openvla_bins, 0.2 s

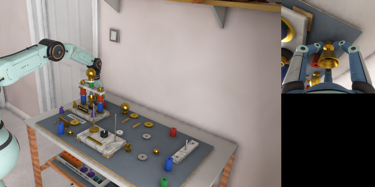R -284 42 1618, 4 92 38, 71 -30 64, 28, tips 0 -22 147, 21 12 147, -18 11 147. Base. Camera 754, 6 -91 -41

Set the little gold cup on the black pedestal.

147 112 118 128 128 128 20 128 134 125 120 123 124 136 123 124 128 128 128
